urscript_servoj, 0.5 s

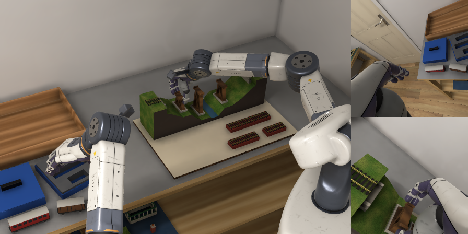R joints 105 57 -119 68 -106 53 -125, 677 -518 123, 0 1 -100, 83 -56 0, 51, tips 15 14 124, 24 80 125, 6 80 125, -10 42 56, -22 42 51. L joints 99 34 -62 91 66 -101 50, 605 155 369, 0 0 -100, -100 0 0, 96, tips 15 12 123, 21 -106 124, 4 -106 125, -13 -107 122, -28 -104 102. Torso joints 657. Base. Camera -33 927 1373, 34 -69 -64, -88 -47 3
servoj([1.8322, 0.9864, -2.0793, 1.1927, -1.8506, 0.9187, -2.1777]) # right
rq_move(119) # right
set_thumb([0.015, 0.014, 0.124]) # right
set_index([0.024, 0.080, 0.125]) # right
set_middle([0.006, 0.080, 0.125]) # right
set_ring([-0.010, 0.042, 0.056]) # right
set_little([-0.022, 0.042, 0.051]) # right
servoj([1.7192, 0.5870, -1.0795, 1.5935, 1.1592, -1.7631, 0.8654]) # left
rq_move(0) # left
set_thumb([0.015, 0.012, 0.123]) # left
set_index([0.021, -0.106, 0.124]) # left
set_middle([0.004, -0.106, 0.125]) # left
set_ring([-0.013, -0.107, 0.122]) # left
set_little([-0.028, -0.104, 0.102]) # left
set_torso([0.657])
set_base([0.000, 0.000, 0.0000])

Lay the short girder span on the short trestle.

servoj([1.8557, 0.9926, -2.0721, 1.2001, -1.8441, 0.9443, -2.1924]) # right
rq_move(109) # right
set_thumb([0.015, 0.012, 0.124]) # right
set_index([0.024, 0.082, 0.125]) # right
set_middle([0.006, 0.082, 0.125]) # right
set_ring([-0.010, 0.040, 0.064]) # right
set_little([-0.021, 0.040, 0.058]) # right
servoj([1.7193, 0.5878, -1.0791, 1.5948, 1.1595, -1.7635, 0.8658]) # left
set_base([0.000, 0.000, -0.0002])
